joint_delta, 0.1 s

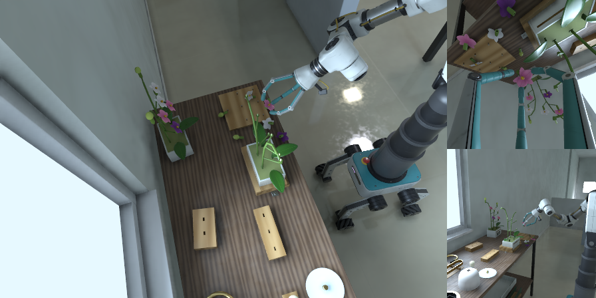R joints 39 29 -53 126 11 -102 27, 617 -122 200, 68 -6 -73, 64 52 56, 47, tips 0 -26 199, 29 16 199, -27 15 200. Torso joints 402. Base. Camera 812 496 1079, 1 -48 -88, -98 18 -10

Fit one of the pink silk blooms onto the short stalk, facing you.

R488400511475427494648485t500502499i497499500m502499500 B500500500
